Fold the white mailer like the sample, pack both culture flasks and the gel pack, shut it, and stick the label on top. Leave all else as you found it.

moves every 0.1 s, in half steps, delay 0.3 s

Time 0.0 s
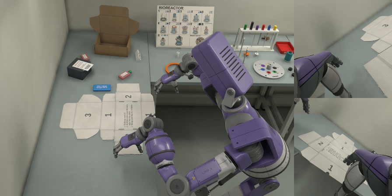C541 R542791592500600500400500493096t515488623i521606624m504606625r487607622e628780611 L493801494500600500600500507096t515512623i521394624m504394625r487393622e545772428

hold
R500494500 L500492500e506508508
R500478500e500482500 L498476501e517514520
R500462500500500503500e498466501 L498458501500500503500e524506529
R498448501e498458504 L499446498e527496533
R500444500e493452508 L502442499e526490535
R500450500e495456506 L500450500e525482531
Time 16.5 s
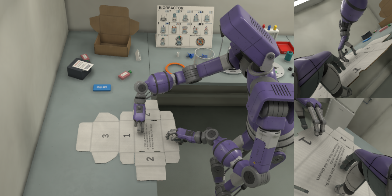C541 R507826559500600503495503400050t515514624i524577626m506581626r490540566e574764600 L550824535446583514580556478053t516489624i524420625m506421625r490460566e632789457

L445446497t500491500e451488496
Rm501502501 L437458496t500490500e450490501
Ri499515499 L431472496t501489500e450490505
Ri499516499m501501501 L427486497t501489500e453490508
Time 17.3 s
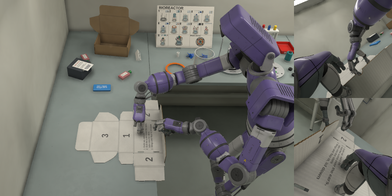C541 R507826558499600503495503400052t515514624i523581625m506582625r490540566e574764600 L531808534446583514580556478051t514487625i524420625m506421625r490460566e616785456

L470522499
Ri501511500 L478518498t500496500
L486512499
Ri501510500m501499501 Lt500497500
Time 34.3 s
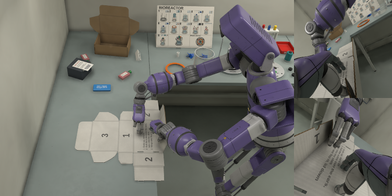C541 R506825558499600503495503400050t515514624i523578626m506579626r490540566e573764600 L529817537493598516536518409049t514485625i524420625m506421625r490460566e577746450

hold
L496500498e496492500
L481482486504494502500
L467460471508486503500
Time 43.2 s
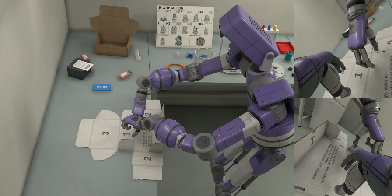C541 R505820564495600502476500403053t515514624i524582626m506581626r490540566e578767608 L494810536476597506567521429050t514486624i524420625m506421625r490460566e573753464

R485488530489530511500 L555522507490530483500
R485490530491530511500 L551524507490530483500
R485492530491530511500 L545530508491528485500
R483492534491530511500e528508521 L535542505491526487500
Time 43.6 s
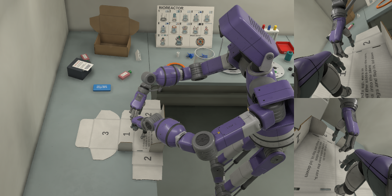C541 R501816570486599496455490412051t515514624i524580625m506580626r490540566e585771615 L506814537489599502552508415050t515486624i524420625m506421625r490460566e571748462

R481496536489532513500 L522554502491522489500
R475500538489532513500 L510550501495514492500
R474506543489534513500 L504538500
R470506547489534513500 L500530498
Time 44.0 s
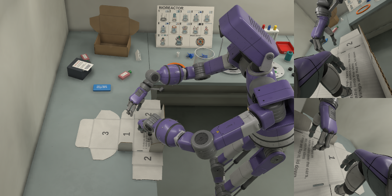C541 R497813576476597493437479425051t515514624i524579625m506580626r490540566e591773620 L515821538499600496534497406050t515486624i524420625m506421625r490460566e571750465

R470512545489532513500 L502534496
R468514545489530511500 L501536494m501497501
R468516545491530511500
R471526535495522509500 L503534492i500496502m501495502
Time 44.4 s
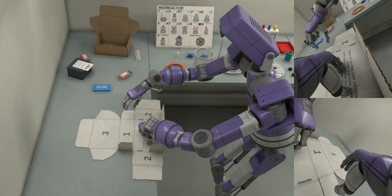C541 R491813586465593492424467444051t515514624i524579625m506580626r490540566e596776621 L515826539500600497530497405048t515486624i524423625m506423624r490460566e571754470

R476536522497512506500 Lt500499500i500495502m500494502
R483536512498506502500 Lm500493502
R490534503 Li500494502m500493502
R493522495 Li500493502m500492502
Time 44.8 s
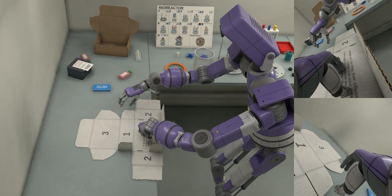C541 R485818594458590493418458461051t515514624i524579625m506580626r490540566e597778618 L515826539500600499530499405047t515486624i524424624m506424624r490460566e572754470

R495510488
R497504484 L503534492490500497500i499492501m501492501
R496502482500500500500 Li499491501
R497494486 Lm501493502
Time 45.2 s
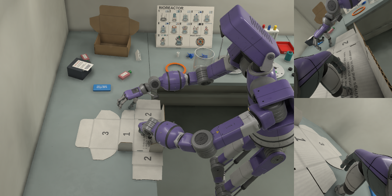C541 R483823594457590494417458463050t515514624i524579625m506580626r490540566e595778616 L515826539500600499530499405048t515486624i524424625m506422625r490460566e572754470

R495486488 Li499491501
R495476490
R495472488 Li499490501
R496466482t503502500
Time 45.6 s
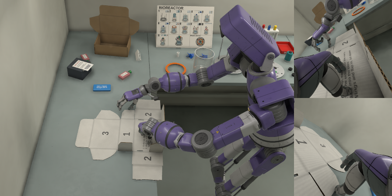C541 R483822591457590494417458463051t514514624i524579625m506580626r490540566e595779614 L515826538501600499530499404049t515486624i524423625m506420625r490460566e572754470

R496464476t504502500 Li499489501
R495466472t506503500
R495470470t507503500 Lm500495502
R496482476t508504500 Li499488501
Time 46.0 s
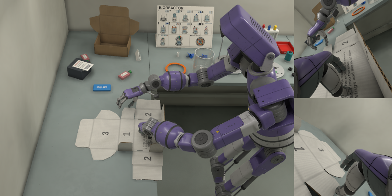C541 R483815588457590494418458463052t511512624i524579625m506580626r490540566e596780614 L515826538500600499529499404049t515485624i524423625m506420625r490460566e572754470

Rt509504500
hold
Rt509504501 L502536496i500487500
hold
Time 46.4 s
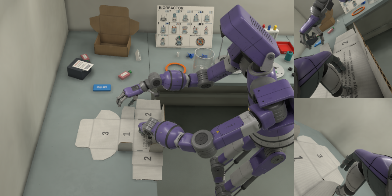C541 R483809584457590494418458462051t512513624i524579625m506580626r490540566e595780611 L515826538500600499529499404049t515485624i524422625m506420625r490460566e572754470

R495514507t509504501 Lm500496502
R495530533t509504500
R497548551t509504500 Li500486500
R496560549
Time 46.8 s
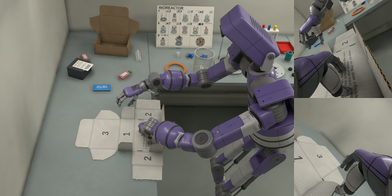C541 R483809584457590494418458462051t513514625i524579625m506580626r490540566e595780611 L515826538500600499529499404049t515485624i524422625m506420625r490460566e572754470

R497554528 Lm501497503
R496538500t500500499 Li500485501
R496518478t495498500
R495494464t495498500 Lm500496503
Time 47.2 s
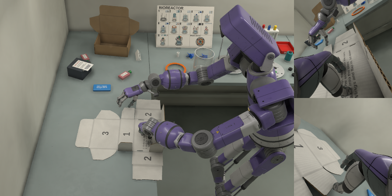C541 R483818593457590494417458463047t522517625i524579625m506580626r490540566e596779616 L515826538500600499529499404050t515485624i524422625m506420625r490460566e572754470

R496474460t499499500
R496460458t504502500
R496458452t509504500 Lm499496502
R495466442t514505501
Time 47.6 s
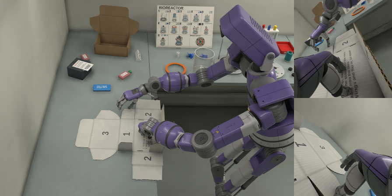C541 R483819589456590494418458462053t509512624i524579625m506580626r490540566e595780614 L515826539500600499529499404050t515485624i524420626m507421625r490460566e572754470

R496482434t517507501
R495500428t519508501 Li500488500
R495520428t521509501 Lm500496502
R496542432t523507502
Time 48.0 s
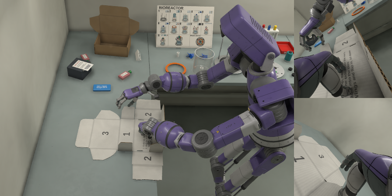C541 R483809580456590495418458462055t503510623i524579625m506580626r490540566e595781610 L515826539500600499529499404050t515485624i523420626m506421625r490460566e572754470

R493558442t517502501e501510464 Li501489500
R492536459t507500501e496500482 Li501489500
R497534470t504499500e495498492
R496534480t498498500e498498498 Li501490500m499497502
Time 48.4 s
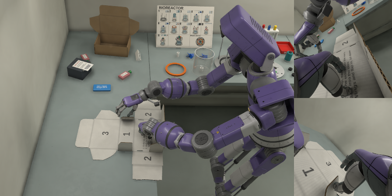C541 R483812566458590494417459462046t523518624i524579625m506580626r490540566e594783600 L515826538500600499529499404051t515485624i523420626m507420625r490460566e572755470

R497522488502494500500t491504500i500496500m500495500e495494509
R499496494508482501500t489504500i500490500m500490500e487484529
R504476496514474501500t491504500i500490500m500495500
R504472502516470499500t495503500i500495500m500494500 Li501490500
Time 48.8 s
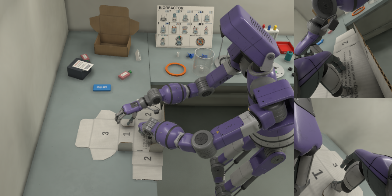C541 R483819560457590494418458462046t526518624i524579625m506579626r490540566e593783597 L515826538500600499529499404050t515485624i524420625m507420625r490460566e572754470

R503476506516468499500t498503500i500497500
R501476512516468499500t500503499i500497499m500497499
R503480514516468499500t501512498i499493499m500494498r500500497 Li501491500
R501480516514468499500t502517496i499492498m500492497
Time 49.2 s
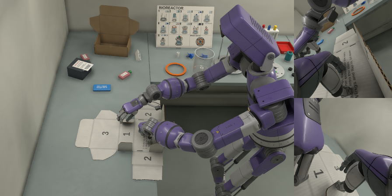C541 R484814559457590495427462443032t515523624i524570625m506571626r490540566e590779605 L515826539500600499529499404050t515485624i524420625m507421625r490460566e572754470

R502482518514468499500t501512497i499495499m500494498r500500497
R500486520516470501500t499491502i501505501m500504502r500500502 Li501491501m498496503
R500492522516470501500i501507502
R500496526516468499500
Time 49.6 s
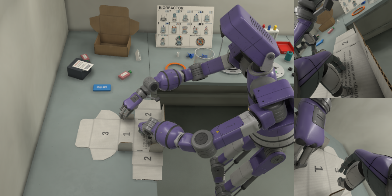C541 R485809562458591496443470424010t516537622i523562624m506563623r490540564e585770614 L515826539500600499529499404050t515485624i524420625m507421625r490460566e572754470

R501498528516468499500
R501500528516468499500
R501502530518468498500
R499502530516468501500 Li502491501m499495502
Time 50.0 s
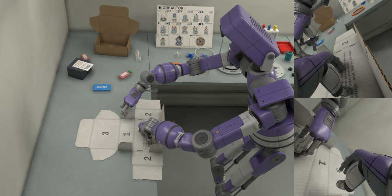C541 R486806567459591497462480410027t515526624i524568626m506568625r490540566e581764618 L515826539500600499529499404050t515485624i523420625m506421625r490460566e572754470

R499502530516470501500
R501502528516470499500
R500502524514474499500
R497502514508486499500
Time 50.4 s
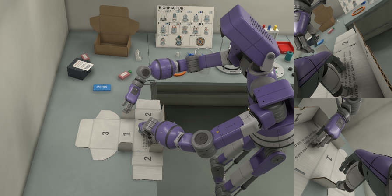C541 R487806574459591499484492402028t515525624i524568626m506568626r490540566e578760619 L515826539500600499529499404050t515485624i524420625m506421625r490460566e572754470

hold
hold
R496504500
Li500492500
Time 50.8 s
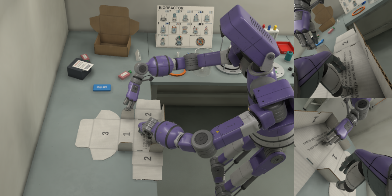C541 R488806578459591500499500400028t515525624i524568626m506568626r490540566e575756618 L515826539500600499530499404050t515485624i524420626m506420625r490460566e572754470

hold
R492508501
hold
Lm500497503
R496504500
Lm501497503
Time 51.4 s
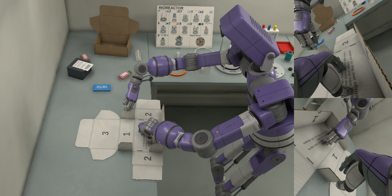C541 R487806578459591500499500400028t515525624i524568626m506568626r490540566e575756617 L515826539500600499530499404050t515485624i524420625m506420625r490460566e572754470

Rt500502500i500499500m500499500 Li500492501
R498516500t501505499i500498499m500498499
R500534498t501509498i499495499m500496498r500500498 Li499492501
R500544496t500504500i500495500m500495500r500500501
R498540496r500500501
R496528500500502500500t499500501i500497500m500497501
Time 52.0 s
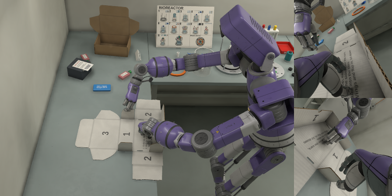C541 R487808578459591500499500400023t515528624i524566625m506566625r490540566e575757617 L515826539500600499530499404050t515485624i524421626m506420625r490460566e572754470

R496514500t500503500i500495500m500495500 Lm501496502
Rt500504500m500495500
R496502498t500504500i500496500m500495500
R496502496t500504500i500495500m500495500 Li498492500
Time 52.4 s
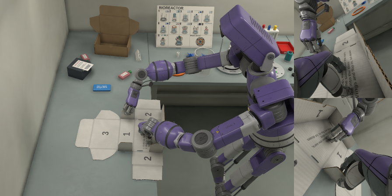C541 R488815577459591500498500400015t515532624i524561625m506562625r490540566e575759614 L515826539500600499529499404050t515485624i524421626m506421625r490460566e572754470

R497502494t500504500i500495500m500495500
Rt500504500i500495500m500495500 L505536493m502497502
Rt500502500i500496500
R500500500500500496500t501512496i498494498m500495497r500500498
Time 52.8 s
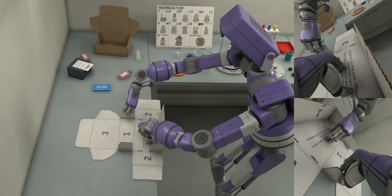C541 R487815576459591501498500400004t515536624i524555625m506555625r490540566e575759614 L515826539500600499530499404050t515485624i524420626m506420625r490460566e572754470

R508496499501500492500t503525489i497490494m499490493r500500497 Li499496500
R516490499501500490500t505533483i496486492m499486491r500500497
R522486500499500488500t505531484r500500497 Li499497501
R528486499499500484500i497484493m500485492r500500497 Lm501496502
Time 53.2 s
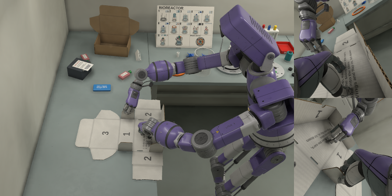C541 R488814576460592501498500400000t515538624i523552626m506552625r490541565e575759614 L515826539500600499530499405051t515485624i524418625m506421625r490460566e572754470

R532488499500500482500r500500497 Li499498501
R536492499500500480500m500486492r500500497e504490520
R540496498498500478500
R540504498498500478500t506531484m499487493r500501497 Li498499500m500495502
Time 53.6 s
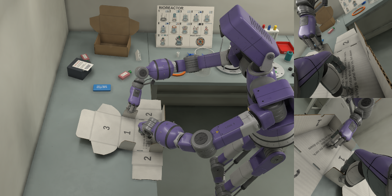C541 R494812576470595501498500400000t514539624i519552625m505551624r490541561e576758617 L515826539500600499529499404051t515486624i524419625m507421625r490460566e572754470

R542512498500500478500
R540520500500500478500
R538526500500498476500r500501499 Li498500501
R534532499500498476500 Li498501501
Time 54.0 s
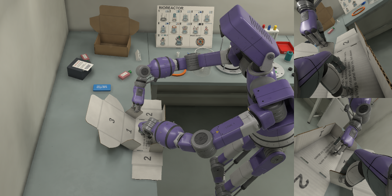C541 R502811575481598500498500400000t513539624i519551625m508551624r490541558e577757620 L515826539500600499529499404051t515486624i524418625m507421625r490460566e572754470

R528536499500500476500
R520536496500510480500 Li499502501
R513534489500524482500
R505532486501534484500t507532484m496486493r500501499
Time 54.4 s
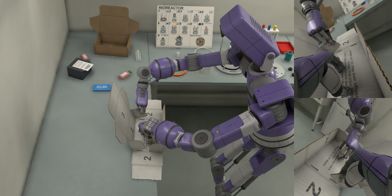C541 R509814575495600500498500400000t513539624i519550625m508551624r490542556e578758620 L515826539500600499529499404051t515486624i524418625m506421625r490460566e572754470

R497528484503538486500 Li499503500m501495502
R491528485503538488500
R487530485503538488500 Li499504500
R489528493503528490500 L503520490
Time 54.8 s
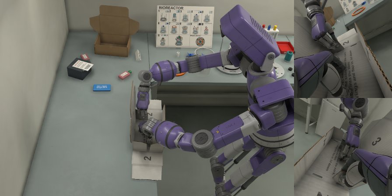C541 R513818572506600499480501402000t514539624i519551625m508551624r490543556e579761620 L515826539500600499530499404051t515486624i524418626m506421625r490460566e572755470

R494528501503514492500 L503496490i499505500m501495502
R496528504 L501466494e488468483
L496436500t500501500i500499500e486456479
L496422496502494502500t500506500i501492500m499498499e495456464
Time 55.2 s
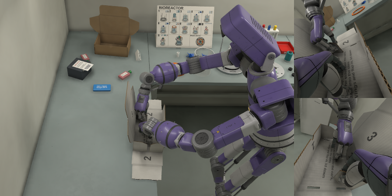C541 R511819569511599498459503409000t514539624i519551625m507551624r490543555e580762619 L516826538500600498530498405052t515486624i523420626m506417626r490460566e572754470

R498528504501496494500 L501426486510486503500m499499498
R496528504501494494500 L504436478514480505500
R496528502501494494500 L505444471519474508500
R496528502503496494500 L509454467523472510500
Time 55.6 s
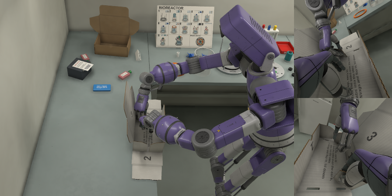C541 R511819569511599499458504409000t514539624i519551625m507551624r490543555e580762620 L516812537500600497533498406057t515489624i523418626m507415627r490460566e570747464

R496528502503496494500 L514464460523472512500
R498528504501496494500 L520478452521472514500
R498528504 L527492441520472516500
L530504435520472516500
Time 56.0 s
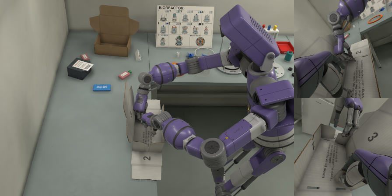C541 R510819569511599499462504408000t515539624i519551625m507550624r490543555e578761618 L518800531492599511549514414061t515491624i524415625m506415625r490460566e576743449

L532508433520472516500
L532512433518472516500
L532512431518472518500
L530514433518472518500
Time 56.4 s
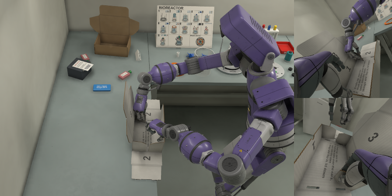C541 R509819569511599499463503407000t515539624i519551625m507550624r490543555e578761617 L524797519476594522563533430061t515491624i524415625m506415625r490460566e592747433

L530518435516474517500e607540484
L527522441514476517500e606546500
L523530446514476519500e614562521
L521538446514476521500e621578547
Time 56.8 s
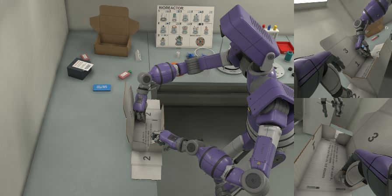C541 R509819569511599499463503407000t515539624i519551625m507550624r490543555e578761617 L531799505458587528570550449061t515491624i524415625m506415625r490460566e615756425

L521552442512476523500
L522564440510474525500
L521574442511474527500
L519580450511474527500
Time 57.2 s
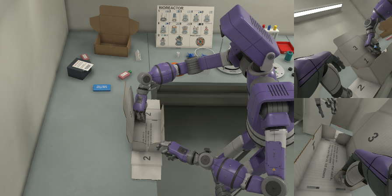C541 R509819569511599499463503407000t515539624i519551625m507550624r490543555e578761617 L537803493442576529568565466061t515491624i524415625m506415625r490460566e638767428

L513588467511476529500
L506584483509482529500
L500554498506490520500
R500528504503500494500
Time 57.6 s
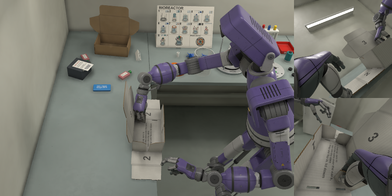C541 R509819569511599499463503407000t515539624i519551625m507550624r490543555e578761617 L541817481423560522558580483061t515491624i524415625m506415625r490460566e660786456

L496504500500498500500
hold
hold
R506528503
